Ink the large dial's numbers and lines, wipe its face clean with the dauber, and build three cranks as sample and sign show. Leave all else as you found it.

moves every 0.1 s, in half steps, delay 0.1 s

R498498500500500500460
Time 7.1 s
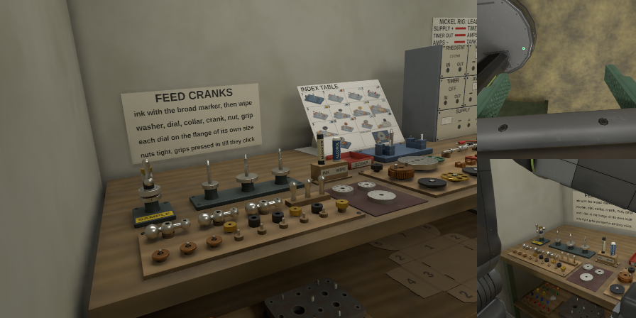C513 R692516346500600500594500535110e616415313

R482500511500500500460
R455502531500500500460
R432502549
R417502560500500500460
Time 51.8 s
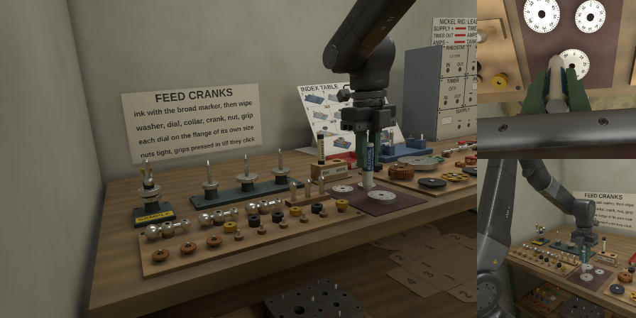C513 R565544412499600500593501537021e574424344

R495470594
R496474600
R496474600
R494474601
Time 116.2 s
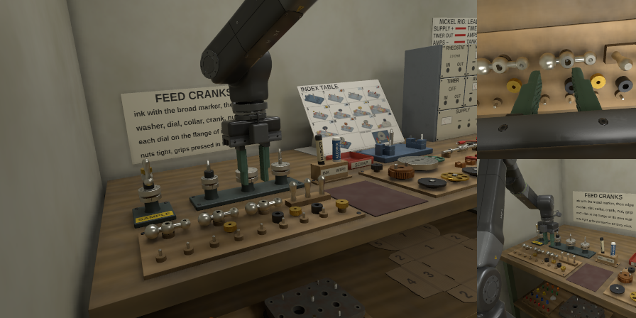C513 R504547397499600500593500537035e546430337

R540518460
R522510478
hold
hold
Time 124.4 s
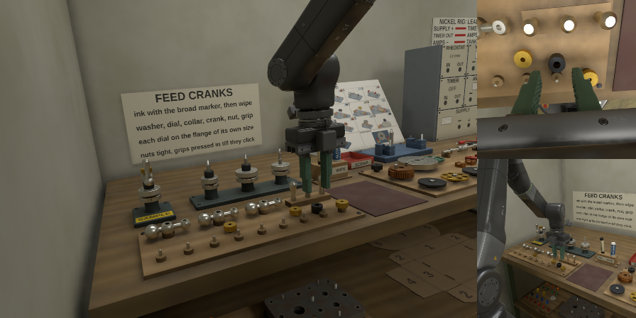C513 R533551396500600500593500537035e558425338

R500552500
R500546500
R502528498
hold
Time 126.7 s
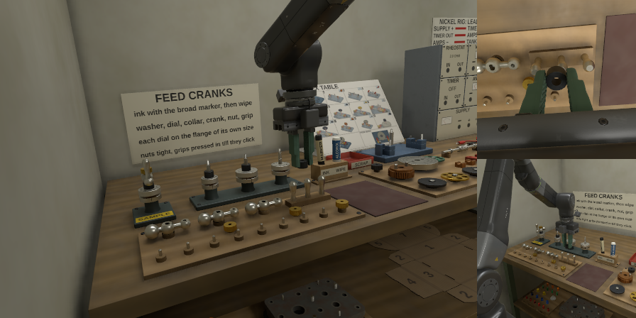C513 R529541414500600499593500537023e558428343

R479470595
R479474595
R480482593
R484490578
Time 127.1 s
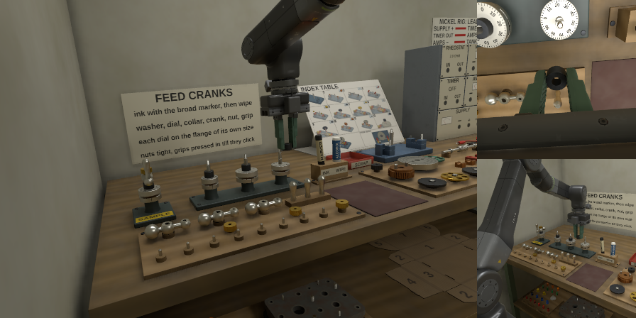C513 R524535435500600499593500537023e554436355

R488496559
R493498530
hold
R500498498
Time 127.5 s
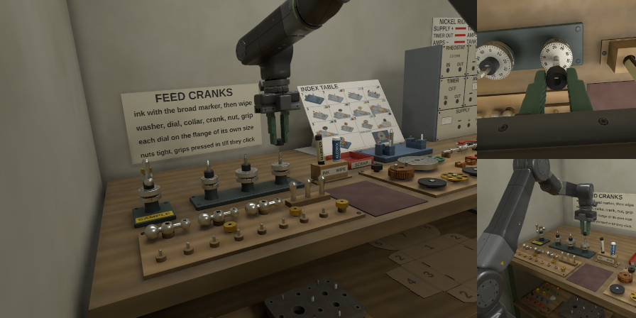C513 R522535446500600500593500537023e551445364

hold
hold
R502506498
R502514498
R502524500
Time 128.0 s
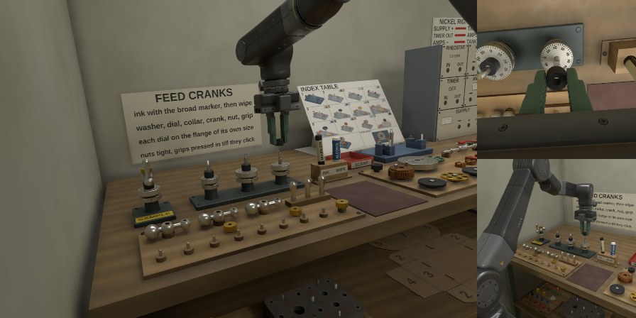C513 R522535445500600500593500537023e551445364

R502534500
R502548498
R502554498
R502536498
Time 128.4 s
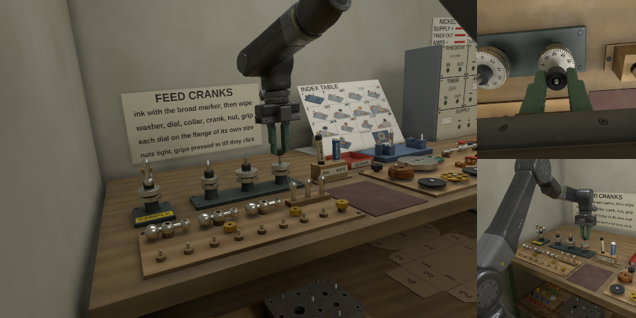C513 R522543445500600500593500537023e550447366

hold
R502498498
hold
R500498498500500500510
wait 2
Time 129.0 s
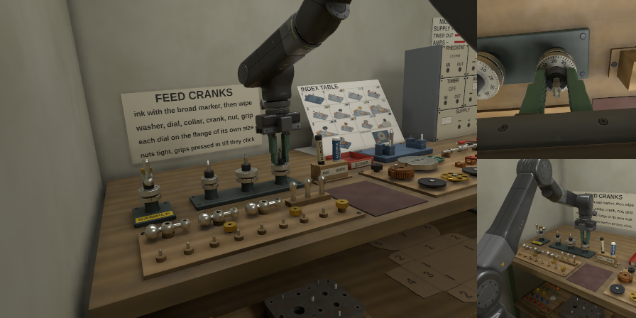C513 R522548445500600500593500537023e549449367

hold
hold
hold
R502492500
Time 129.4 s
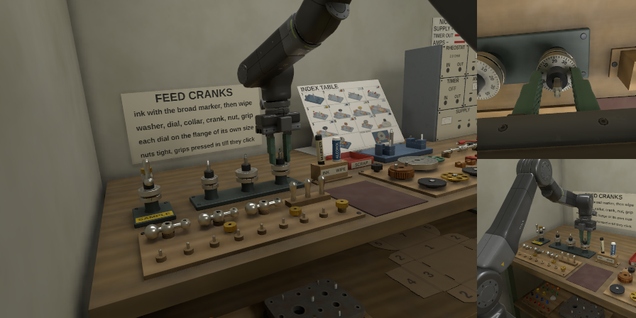C513 R521548445500600500593500537033e549449367

R502460500
R499428496500498500503
R487434482500484500500
R469460465500470500500
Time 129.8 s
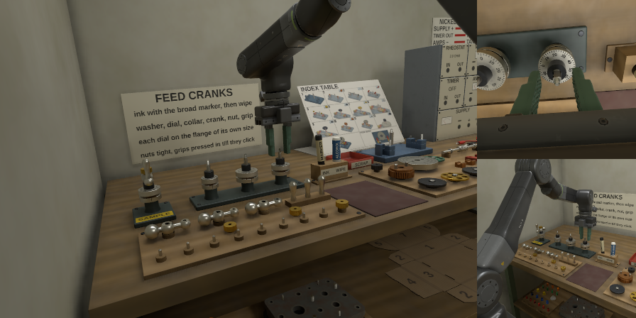C513 R521540445500600500593500537036e551446365

R455484453500462500500
R447494445500460500500
R445500441500462500500
R445502441500462500500
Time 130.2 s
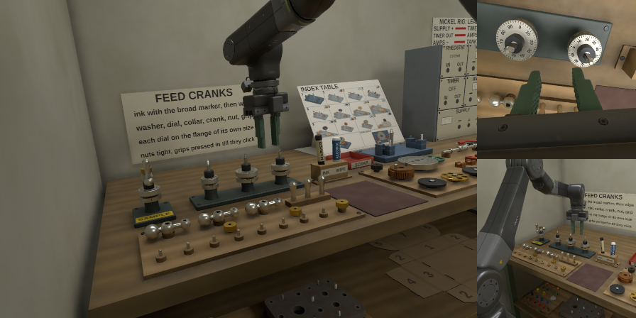C513 R512535436500600500580500560036e548442358

R447504441500462500500
R447506441500462502500
R447508443500462502500
R447510443500462500500
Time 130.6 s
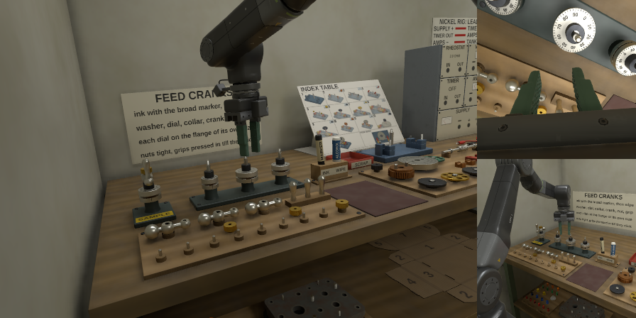C513 R500536423500600500559500580036e543439351

R445512443500462500500
R447512443500462500500
R447512443500462500500
R447514443498462500500
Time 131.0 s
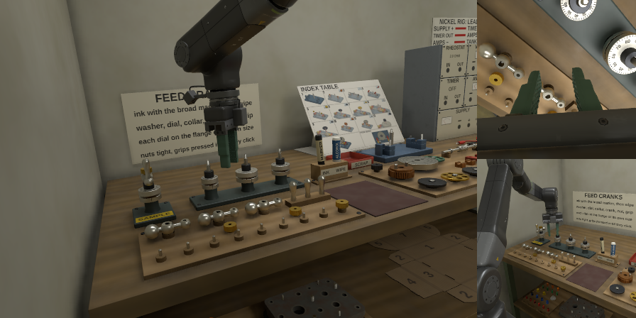C513 R488539411500600500534499594036e537439345

R447514443498462500500
R447514443500462502500
R447514441500462502500
R447514443500462500500
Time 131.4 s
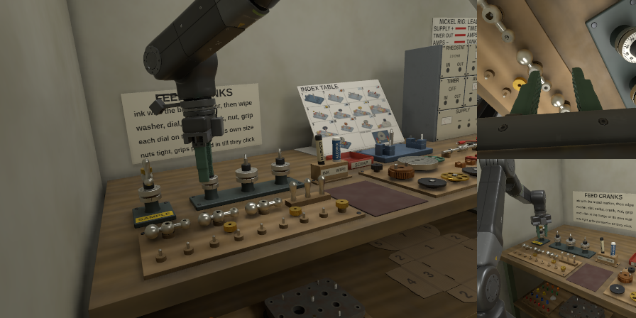C513 R476542399500600500505500600036e531440339

R447514443500462500500
R449514444500462500500
R455516451500466500500
R464518460498472500500
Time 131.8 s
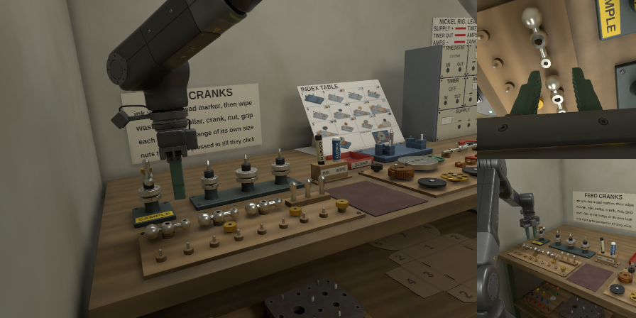C513 R464546386501600500476500597036e525442333

R480510477498482502500
R496502491500494502500
R504498497
hold
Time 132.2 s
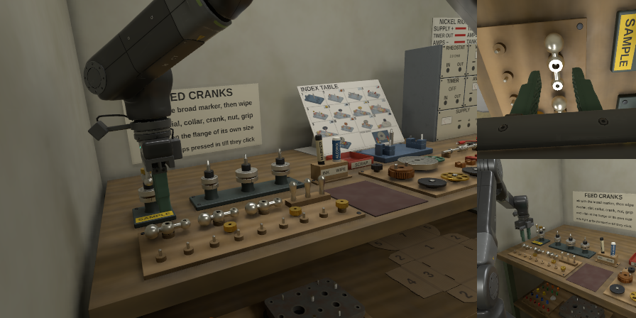C513 R458549381500600500463500593036e522444331

hold
hold
hold
R504498499
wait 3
R504522499
R504546499
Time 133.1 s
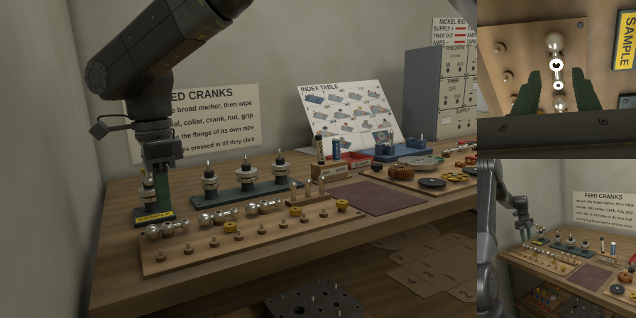C513 R458549381500600500463500593036e522444331

R504554499
R502546500
R504528497
R504510497
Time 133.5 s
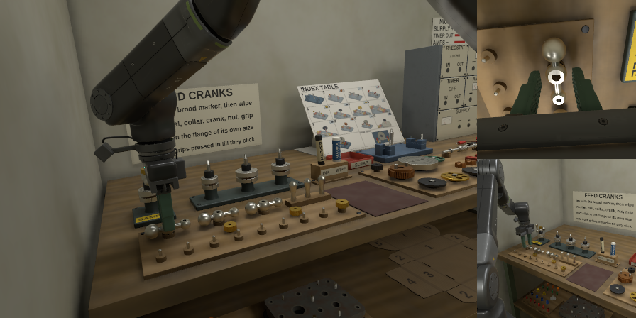C513 R459559381500600500463500593036e518448333

hold
hold
R502498500500500500480
hold
R502498500
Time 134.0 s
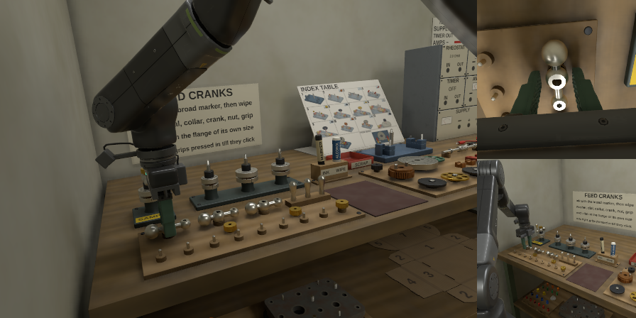C513 R459561381500600500463500593036e518449333

hold
hold
hold
hold
R502498500500500500504
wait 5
R502484498
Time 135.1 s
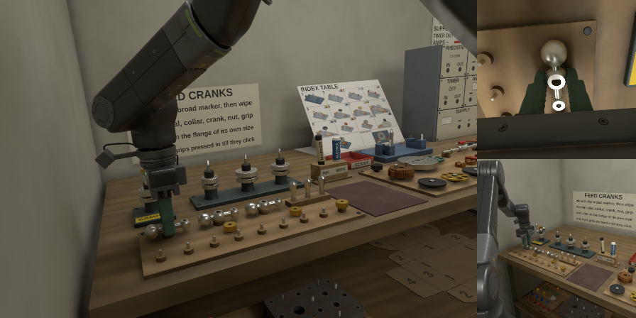C513 R459561381500600500463500593023e518449333

R502468498500502500500
R502454500500516502500
R502448502500532502500
R505448507500538500500
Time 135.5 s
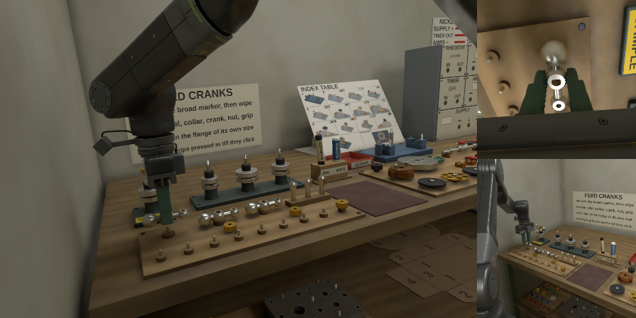C513 R459554381500600500471500596023e520447332

R509452515500538500500
R513462526500538500500
R515470538500538500500
R516476544500538500500
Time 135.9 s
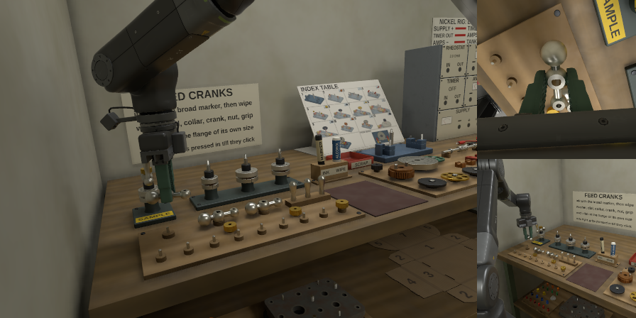C513 R460545386500600500500500600023e523443332

R518478542500538500500
R518478543500536500500
R520478543500536500500
R518478543500538500500
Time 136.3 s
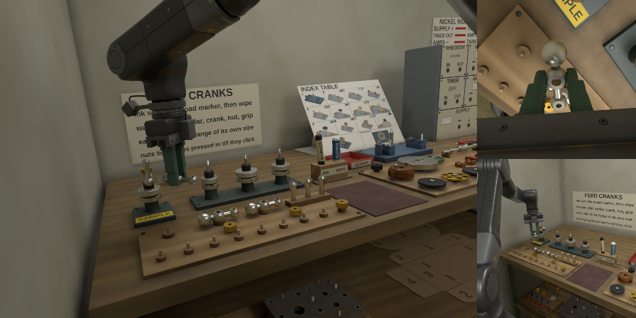C513 R464541395500600500528500596023e525444337

R518478542500538500500
R518478543502538500500
R518480543502538502500
R520482545500538502500
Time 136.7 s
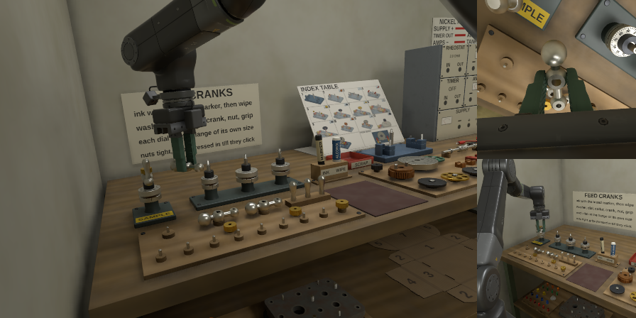C513 R467537405500600500554500584023e527445342

R520484545500536500500
R518488545500536500500
R518492543500538500500
R518494545500538500500
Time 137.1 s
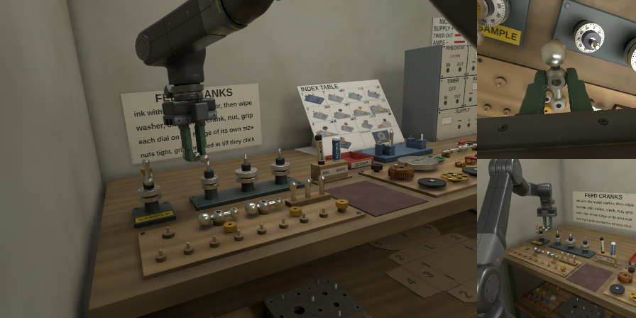C513 R471534415500600500576500565023e528448347

R518494545502538500500
R518496545502536500500
R517498540500532502500
R512498522500518502500
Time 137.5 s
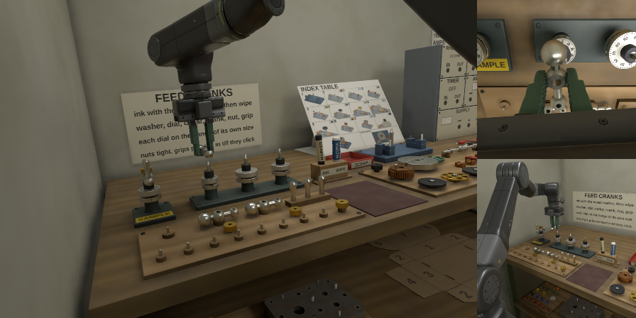C513 R474534425500600500591500542023e528452353

hold
R502498498
R502498500500500500500
hold
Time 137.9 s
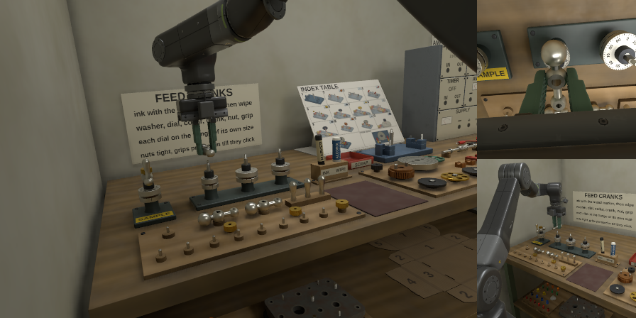C513 R475534427500600500593500537023e529453355

hold
R504506497
R503518495
R501528496
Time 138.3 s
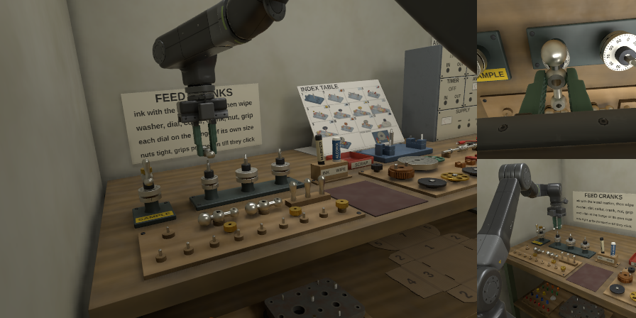C513 R475536427500600500593500537023e529453355

R502530498
R502530500
R504528499
R502520500
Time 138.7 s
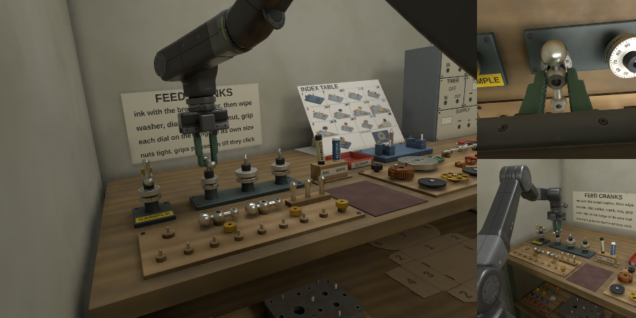C513 R475542427500600500593500537023e528455356

hold
hold
R502498500500500500511
hold
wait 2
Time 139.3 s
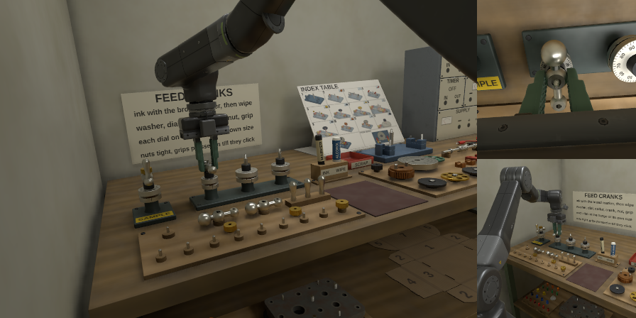C513 R475544427500600500593500537023e527456356

R502496500
R504476497
R504454497
R503452495500486500500
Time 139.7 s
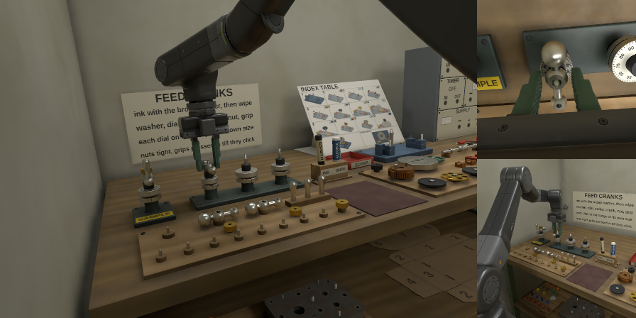C513 R475543427500600500593500537034e527455356

R504466489500472500503
R505480481500464500500
R507490470500462500500
R510496464500462500500
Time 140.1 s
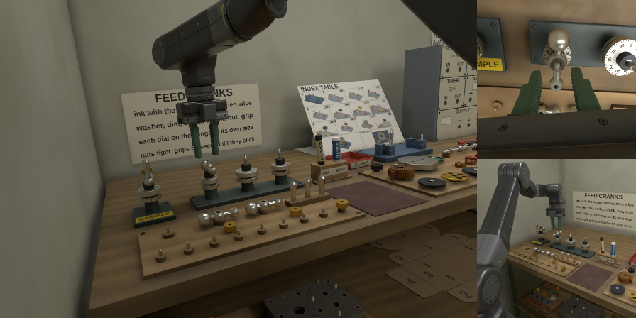C513 R476535425500600500585500553034e529452353

R510498464500462502500
R510502464500462500500
R510504464500462500500
R510504464500464500500
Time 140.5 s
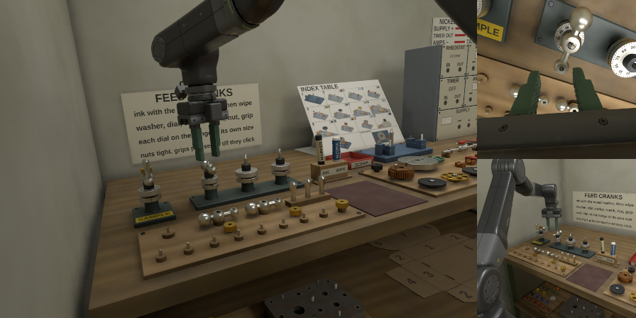C513 R477535417500600500566500575037e531446348

R510504464500464500500
R508506466500462500500
R508510466500462500500
R508512466500462500500
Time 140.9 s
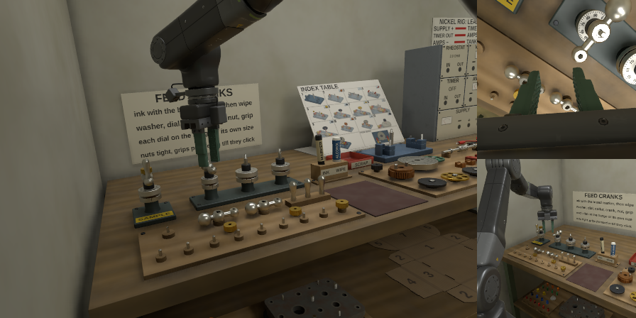C513 R478537410500600500543500590037e533442344

R510512466500464500500
R510514468500464500500
R508518468500462500500
R506518468500462500500
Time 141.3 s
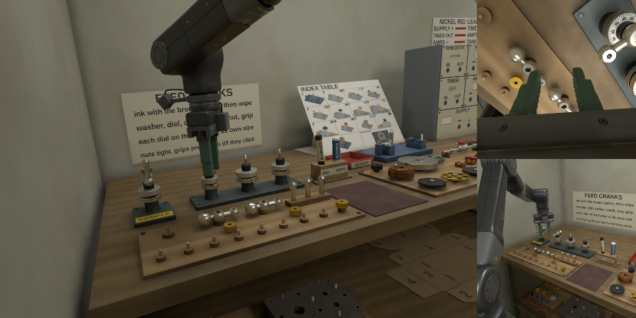C513 R480540403500600500516500599037e534439340

R507518470500462500500
R509518470498464500500
R509518470498464500500
R509518470500464500500
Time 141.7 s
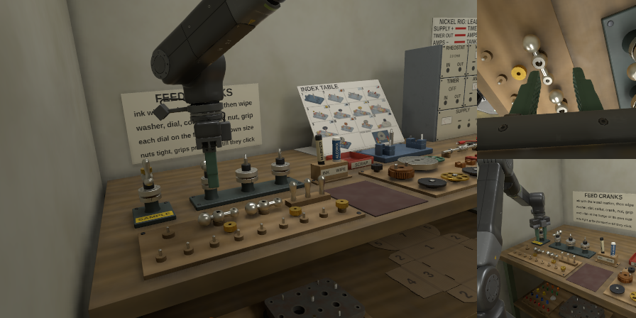C513 R481545396500600500487500599037e534437338

R507516470500464500500
R507510481500476500500
R504502491
hold
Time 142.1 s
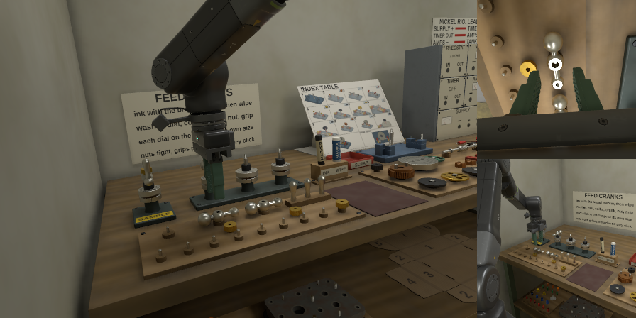C513 R482549391501600500464500593037e534436336

R502498500
R502500500
R504518499
R504540499
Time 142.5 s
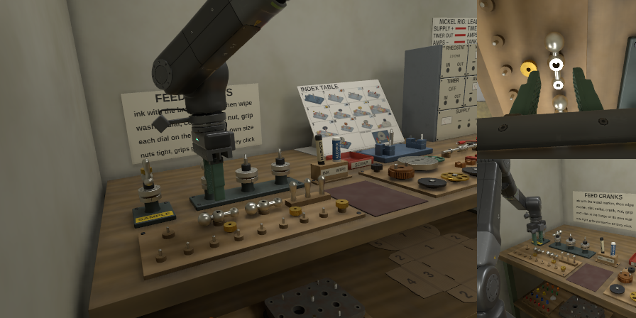C513 R482549390500600500463500593037e534436335

R504550499
R504544497
R504526497
R502510498
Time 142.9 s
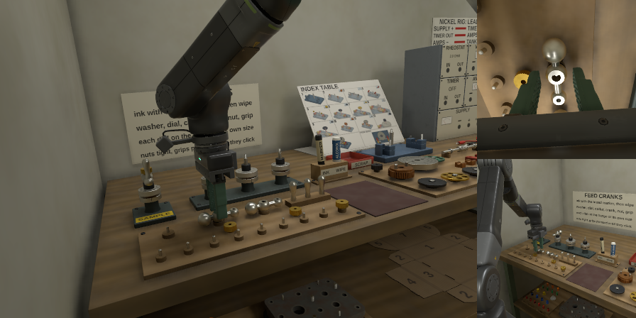C513 R482559390501600500463500593037e530440338

R502502500
hold
R502498500500500502479
hold
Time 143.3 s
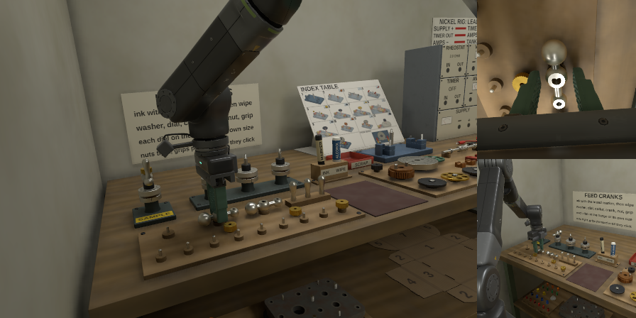C513 R482560390500600500463500593037e530441338

hold
hold
hold
hold
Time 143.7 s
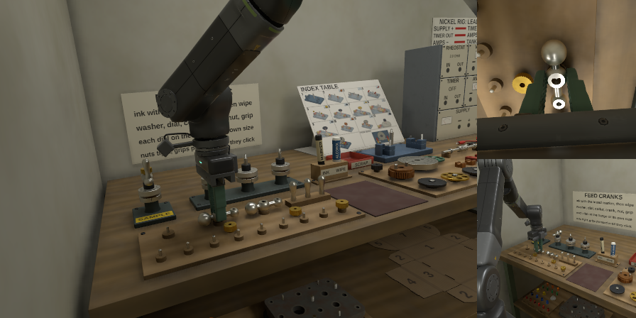C513 R482560390500600500463500593023e530441338

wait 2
R502484500500500500504
R504470499500502500500
R504456501500516500500
R505450505500530500500
R507452515500538500500
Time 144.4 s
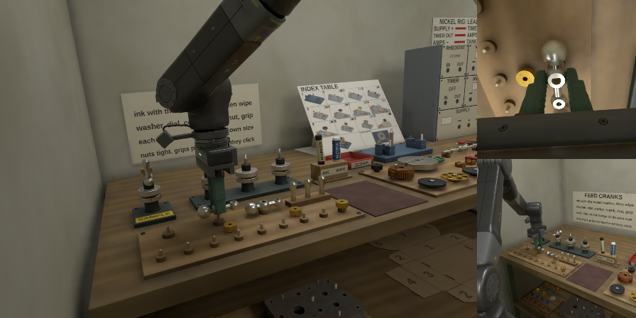C513 R483555391500600500468500595023e532439337

R511458525500538500500
R514460530500538500500
R514460532500538500500
R514460532500538500500
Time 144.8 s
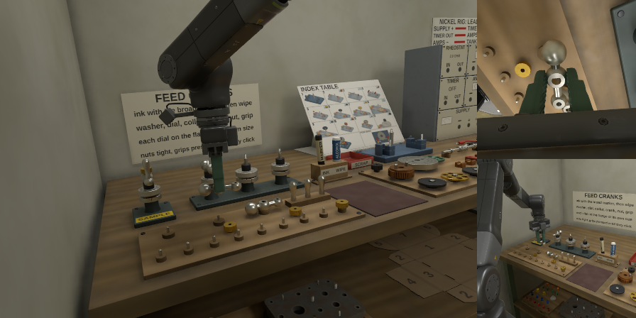C513 R484546395500600500496500600023e536436337

R514464534500538500500
R515468536500538500500
R517472538500538500500
R517476538502536500500
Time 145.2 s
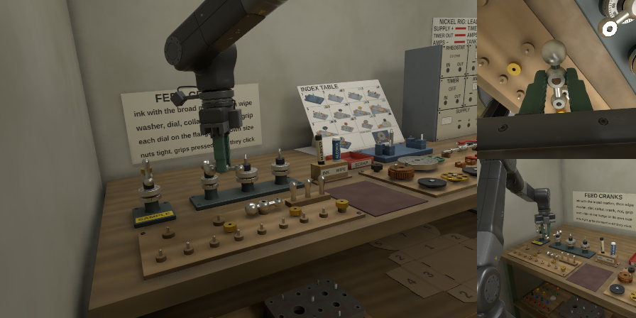C513 R487538403500600500525500597023e538436340

R518478542502536500500
R516484544500538500500
R518488545500538502500
R518490545500538502500
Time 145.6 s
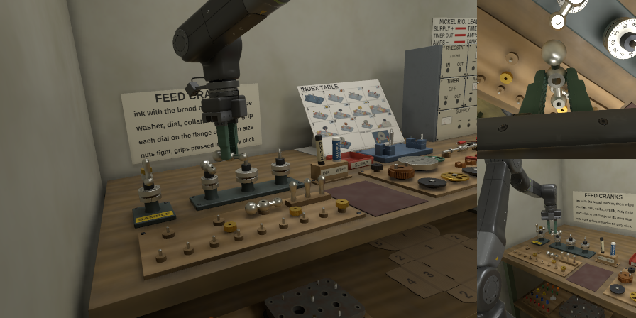C513 R490534412500600500551500586023e540437344

R519492547500538500500
R519496547500538500500
R519496547502538500500
R518496545502536500500
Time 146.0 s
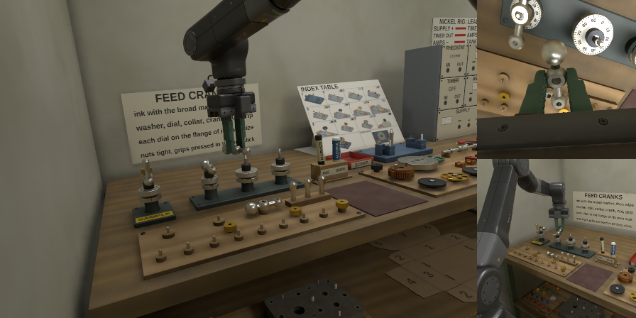C513 R494533423500600500574500567023e540441350

R520498545500536500500
R518500545500536500500
R515500540500532500500
R510500523502520502500
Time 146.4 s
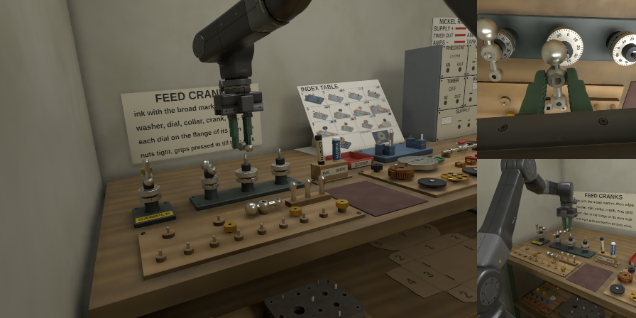C513 R497533433500600500590500544023e540445357

R505496505502506502500
hold
hold
R502510500
